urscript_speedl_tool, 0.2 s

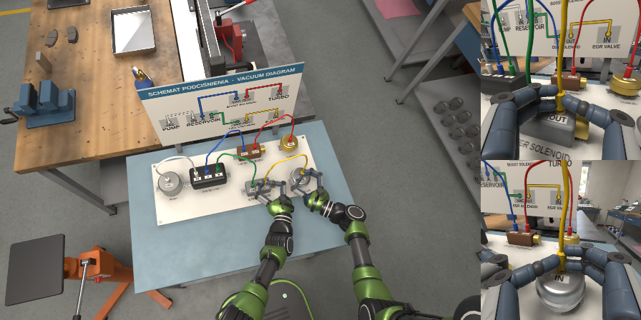R 228 991 394, -38 6 92, 91 -14 38, 4, tips 0 -9 126, 12 12 131, -12 11 131. L 91 996 364, -46 6 89, 88 12 45, 4, tips 0 9 126, 12 -11 131, -12 -11 131. Base. Camera 1075, 0 91 41, 100 0 0

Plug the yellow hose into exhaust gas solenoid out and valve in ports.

speedl(in_tool([-0.023, -0.004, 0.001, 0.00, 0.00, 0.00]), a=5) # right
rq_move(255) # right
set_thumb([0.000, 0.000, 0.000]) # right
set_index([0.000, 0.000, 0.000]) # right
set_middle([0.000, 0.000, 0.000]) # right
speedl(in_tool([-0.025, 0.001, 0.000, 0.00, 0.00, 0.00]), a=5) # left
rq_move(255) # left
set_thumb([0.000, 0.000, 0.000]) # left
set_index([0.000, 0.000, 0.000]) # left
set_middle([0.000, 0.000, 0.000]) # left
set_base([0.000, 0.000, 0.00])
